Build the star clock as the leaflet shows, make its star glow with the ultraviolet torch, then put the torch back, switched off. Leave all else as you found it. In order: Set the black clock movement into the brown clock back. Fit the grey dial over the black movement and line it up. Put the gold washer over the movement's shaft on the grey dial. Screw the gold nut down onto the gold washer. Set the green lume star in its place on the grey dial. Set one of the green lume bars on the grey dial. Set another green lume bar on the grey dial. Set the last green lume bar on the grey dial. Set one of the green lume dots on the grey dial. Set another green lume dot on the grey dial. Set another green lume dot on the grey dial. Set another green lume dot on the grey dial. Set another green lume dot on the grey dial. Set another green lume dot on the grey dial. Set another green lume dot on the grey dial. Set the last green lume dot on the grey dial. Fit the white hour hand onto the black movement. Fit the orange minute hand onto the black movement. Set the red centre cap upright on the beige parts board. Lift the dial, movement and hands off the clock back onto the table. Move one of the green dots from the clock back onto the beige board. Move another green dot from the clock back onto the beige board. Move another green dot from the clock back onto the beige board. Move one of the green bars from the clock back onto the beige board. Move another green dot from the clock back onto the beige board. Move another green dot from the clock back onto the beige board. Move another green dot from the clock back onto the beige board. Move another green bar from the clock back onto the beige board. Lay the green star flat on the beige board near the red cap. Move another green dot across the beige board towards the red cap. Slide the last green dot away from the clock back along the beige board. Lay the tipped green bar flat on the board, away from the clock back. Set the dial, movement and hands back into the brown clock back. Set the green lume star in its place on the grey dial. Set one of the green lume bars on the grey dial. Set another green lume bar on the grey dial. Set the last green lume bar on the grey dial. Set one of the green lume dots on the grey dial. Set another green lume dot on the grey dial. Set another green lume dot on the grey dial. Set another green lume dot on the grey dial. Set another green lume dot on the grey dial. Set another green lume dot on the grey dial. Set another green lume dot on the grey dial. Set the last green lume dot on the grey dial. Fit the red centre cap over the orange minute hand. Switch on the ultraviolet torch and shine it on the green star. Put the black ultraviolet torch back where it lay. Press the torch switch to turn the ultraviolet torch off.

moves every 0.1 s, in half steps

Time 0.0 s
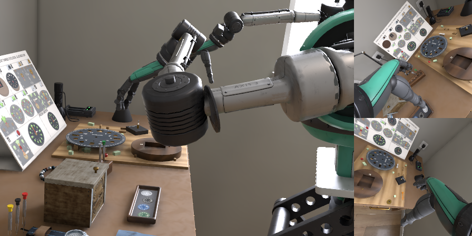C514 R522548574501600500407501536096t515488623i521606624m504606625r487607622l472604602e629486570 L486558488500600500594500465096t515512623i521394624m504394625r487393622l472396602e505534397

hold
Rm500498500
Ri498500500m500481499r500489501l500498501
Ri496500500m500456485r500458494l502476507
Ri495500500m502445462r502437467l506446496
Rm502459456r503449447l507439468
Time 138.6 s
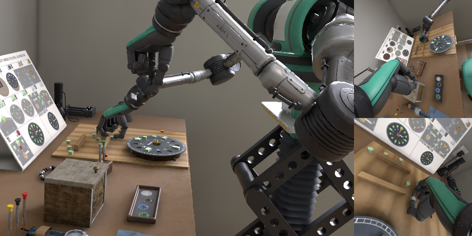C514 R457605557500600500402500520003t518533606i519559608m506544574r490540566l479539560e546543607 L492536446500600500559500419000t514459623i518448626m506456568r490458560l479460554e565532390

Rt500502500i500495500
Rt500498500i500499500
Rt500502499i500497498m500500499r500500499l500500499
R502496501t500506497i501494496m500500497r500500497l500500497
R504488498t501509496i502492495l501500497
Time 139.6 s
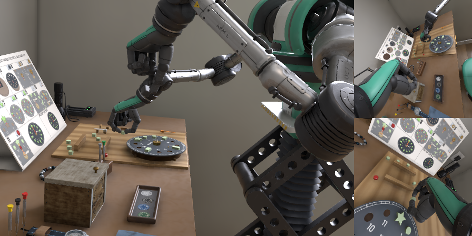C514 R469595544499600500401499517002t518533607i518558608m507544567r490540560l479539554e547544608 L492536446500600500559500419000t514459623i518448626m506456568r490458560l479460554e565532390

R573494420500496500500t501507497i502492496m500500497l500500498
R557510439t501508496i502491495m500500497r500501497l500501498
R535520463t501509495
R515516483501498498500m500501498l500501499
Rt500505497i500494497r500501499l500501499
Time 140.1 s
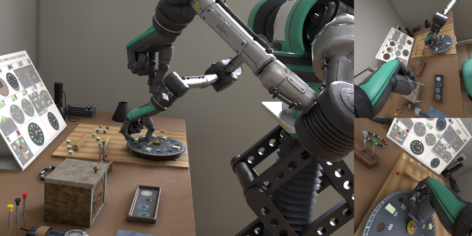C514 R479598533500600501401500515003t518533607i519558608m507544564r490541557l479541552e548548603 L492536446500600500559500419000t514459623i518448626m506456568r490458560l479460554e565532390

Rt499504498i500495497
R500498500498500499500t500504498r499502500
hold
R500500500
hold
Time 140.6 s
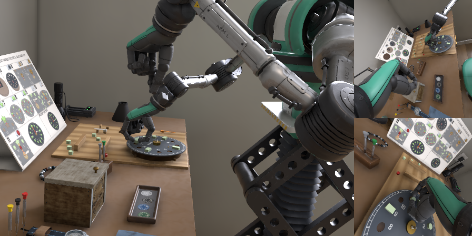C514 R479598533500600500401500515003t518533607i518558608m507545563r490543557l478541551e548548603 L492536446500600500559500419000t514459623i518448626m506456568r490458560l479460554e565532390

R498500496499500497500
R497498493499500494500
R496498495
R498500499
R500502500
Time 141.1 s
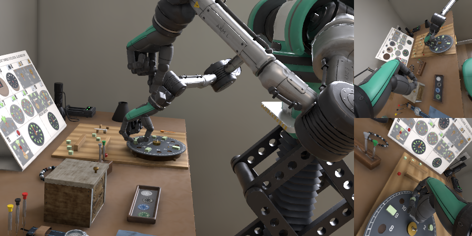C514 R479598532503600499401503515003t518533607i518558608m507545563r490543557l478541551e547549602 L492536446500600500559500419000t514459623i518448626m506456568r490458560l479460554e565532390

hold
R500504500
R500504500
R500506500
R500506500
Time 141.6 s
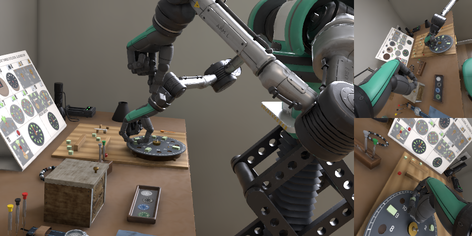C514 R479599532502600499401503515003t518533606i518558608m507545563r490543557l478541551e547549602 L492536446500600500559500419000t514459623i518448626m506456568r490458560l479460554e565532390

hold
Rt499505497i501493497r500500499
Rt500506497i502493496
Rt500507497i502492496l500501500
Rt501509496i502490495
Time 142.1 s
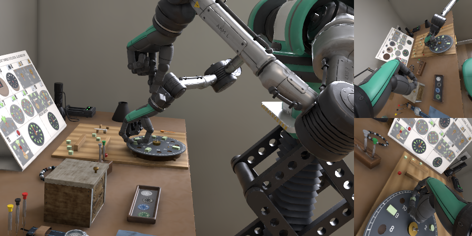C514 R479599532502600499401503515003t518533606i519558608m507545563r490543556l478542551e547549602 L492536446500600500559500419000t514459623i518448626m506456568r490458560l479460554e565532390

R502502501
R502502504
R501504503i501490494
hold
R501504498
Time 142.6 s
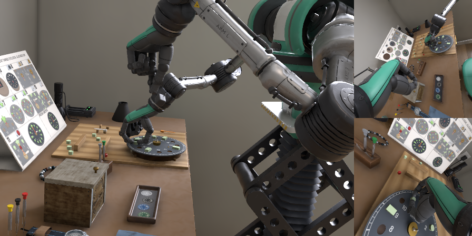C514 R479599533503600499401503515003t518533607i518558608m507545563r490543556l478542551e547549602 L492536446500600500559500419000t514459623i518448626m506456568r490458560l479460554e565532390

hold
hold
R502502501
hold
hold
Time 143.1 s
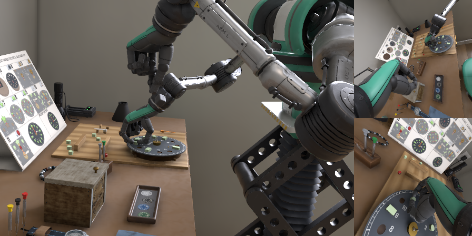C514 R479599533502600499401502515003t518533607i518558608m507545563r490543556l478542551e547549602 L492536446500600500559500419000t514459623i518448626m506456568r490458560l479460554e565532390

hold
hold
R501504498
hold
hold
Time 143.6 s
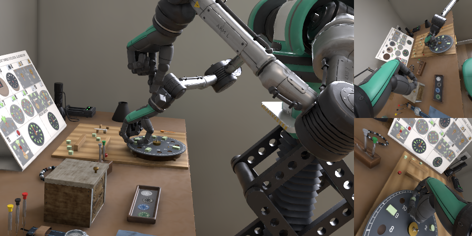C514 R479599533502600499401502515003t518533607i518558608m507545563r490543556l478542551e547549602 L492536446500600500559500419000t514459623i518448626m506456568r490458560l479460554e565532390

R500502500t500507496i502492496
Rt500502499i501497499
Rt500499500i500501500
R503500499t500498500
R502498501t500497500i499502500
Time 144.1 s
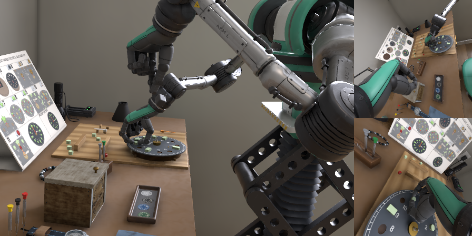C514 R479599532503600499401503515005t518532607i518559608m507545563r490543556l478542551e547549602 L492536446500600500559500419000t514459623i518448626m506456568r490458560l479460554e565532390

R500494500t500497500i499503500
R500486500t500494501i499508500m500500502r500499501l500499501
R496476502500498500500t499497500m500499505r500499504l500500503
R473468516500486500500i500504500m500500506l500499504
R446468530500470500500m500500506r500499507l501498506
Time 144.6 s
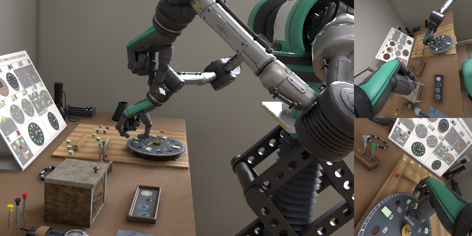C514 R476594535503600500400503509013t517527607i518566608m507544568r490542560l478541554e546547604 L492536446500600500559500419000t514459623i518448626m506456568r490458560l479460554e565532390

R418486546502448501500m500500506
R402508557501430503500r500499505l500500502e481448535
R398522562498424503500r500500502l500500502
R403530558495426504500m500500501r500500501e463454507
R423532544497440505500l501499502
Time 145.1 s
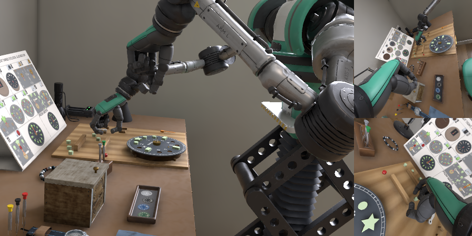C514 R452599548502600501413502450013t517527607i518566608m507544574r490541566l478540559e540536609 L492536446500600500559500419000t514459623i518448626m506456568r490458560l479460554e565532390

R445530532497456505500
R474522515498474503500
R491510506
hold
hold
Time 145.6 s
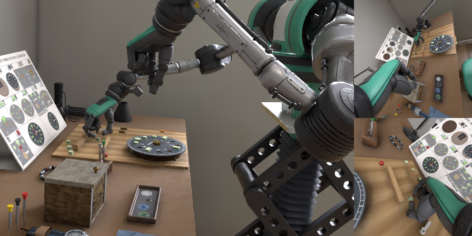C514 R447602551500600500422500437013t517527607i518566608m507544574r490541566l479539560e536535606 L492536446500600500559500419000t514459623i518448626m506456568r490458560l479460554e565532390

R502508497t501502500i500498500
R503516495t500505500i500494500
R502516497
R500508500t500504500i501494500
R500502500i501494500
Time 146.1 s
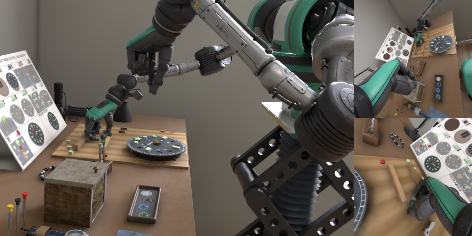C514 R447605551500600500422500437004t517532607i518559609m507544574r490541566l479539560e536536605 L492536446500600500559500419000t514459623i518448626m506456568r490458560l479460554e565532390

Ri501494500
R500500500t500498499i500498499
Rt501502498i501497497m500500499r500500499l500500499
R500496500t501506496i501495495m500500497r500500497l501500497
R504488498t501508496i501494496
